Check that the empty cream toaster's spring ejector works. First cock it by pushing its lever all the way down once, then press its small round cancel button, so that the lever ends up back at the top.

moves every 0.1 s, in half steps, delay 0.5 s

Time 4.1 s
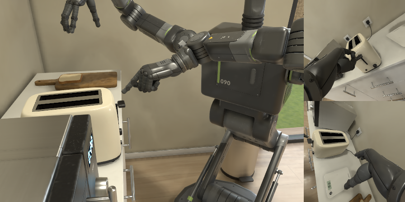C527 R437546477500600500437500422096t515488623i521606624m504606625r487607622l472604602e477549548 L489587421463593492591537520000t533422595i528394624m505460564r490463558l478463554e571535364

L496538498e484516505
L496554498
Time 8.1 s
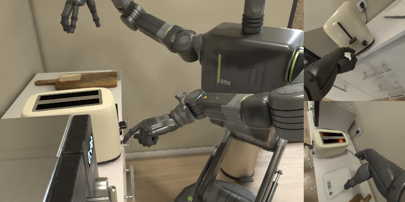C527 R437546477500600500438500422096t515488623i521606624m504606625r487607622l472604602e477549548 L488628413464593492591537520000t533422595i529391621m505460564r490463558l478463554e567565358

L568460467e554462466
L557446445e576452457
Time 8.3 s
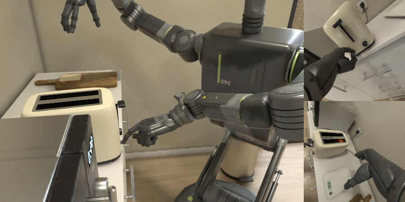C527 R438546477500600500438500422096t515488623i521606624m504606625r487607622l472604602e477549548 L487628413463593492591538520000t533422595i529392622m505460564r490463558l478463554e567565358

L545436428e590440460
L540434424e598440466
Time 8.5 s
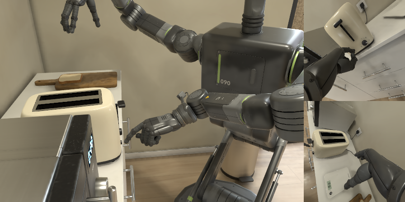C527 R437546477500600500438500422096t515488623i521606624m504606625r487607622l472604602e477549548 L491628414463593492591537520000t533422595i528391622m505460564r490463558l478463554e568565357

L537442432e593448474
L530454447
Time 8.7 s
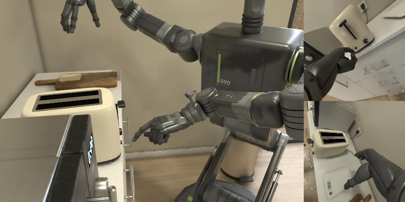C527 R437546477500600500438500422096t515488623i521606624m504606625r487607622l472604602e477549548 L498625412463593492590538520000t533422595i529389621m505460564r490463558l478463554e571563355

L520470467
hold
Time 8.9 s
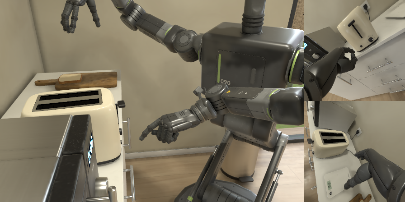C527 R437546477500600500438500422096t515488623i521606624m504606625r487607622l472604602e477549548 L503619406463593492590538520000t533422595i529390622m505460564r490463558l478463554e579559350

L502496496
hold
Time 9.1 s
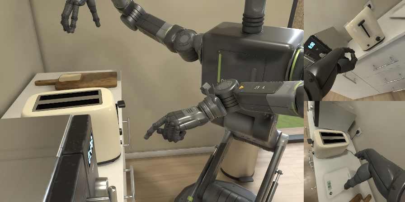C527 R437546477500600500438500422096t515488623i521606624m504606625r487607622l472604602e476549548 L507613398463593492590538520000t533422595i529390622m505460564r490463558l478463554e589553347

hold
hold
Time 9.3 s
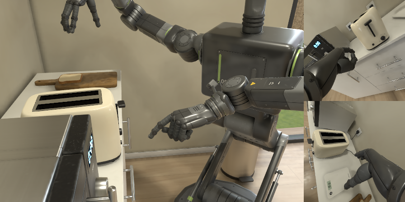C527 R438546477500600500438500422096t515488623i521606624m504606625r487607622l472604602e476549548 L510609393463593492591538520000t533422595i529390622m505460564r490463558l478463554e597549344

hold
Lt499502502i500501500m500500501
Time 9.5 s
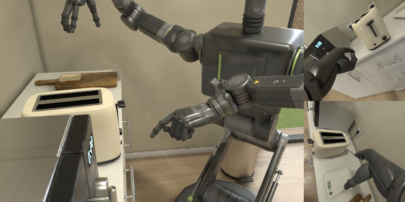C527 R438546477500600500438500422096t515488623i521606624m504606625r487607622l472604602e476549548 L510608393463593492591537520000t533422595i529390622m505460564r490463558l478463554e600547344

Lt498515515i498502501m500503511r500502504l500500501
Lt493547531i495503502m500490541r500501529l502505511
Lt489573528i493503502m499459557r498479556l499494540
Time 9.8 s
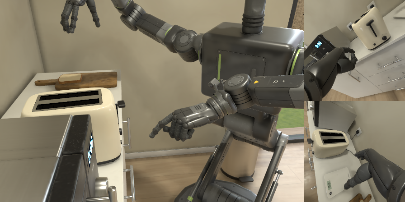C527 R437546477500600500438500422096t515488623i521606624m504606625r487607622l472604602e476549548 L510608393463593492591537520000t533422595i529390622m505460564r490463558l478463554e600547344

Lt487567515m499435547r497436557l495460552
Lt488548499i497502501m499444521r498436534l491431535
Lt492524496l496444510
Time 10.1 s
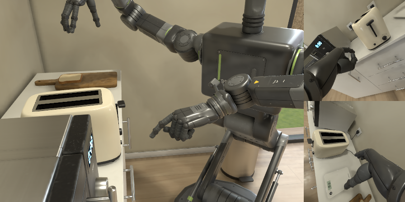C527 R437546477500600500438500422096t515488623i521606624m504606625r487607622l472604602e476549548 L510608393463593492591537520000t532425599i528391622m505461567r490463559l478463555e600547344

Lt496512497m500489499r500483498l498472496
Lr500490498l501491496
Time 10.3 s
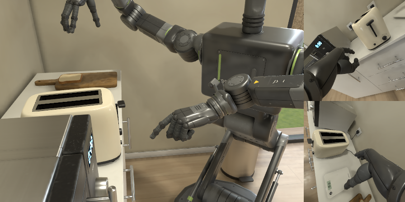C527 R437546477500600500438500422096t515488623i521606624m504606625r487607622l472604602e476549548 L510608393463593492591537520008t530449618i525392623m504459591r490467576l480466561e600547344

Ll500493497
hold
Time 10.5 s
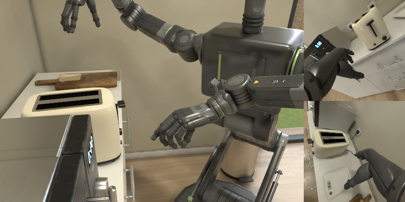C527 R437546477500600500438500422096t515488623i521606624m504606625r487607622l472604602e476549548 L510608393463593492591537520077t521495627i522393624m505413626r488426622l476444605e600547344

hold
hold
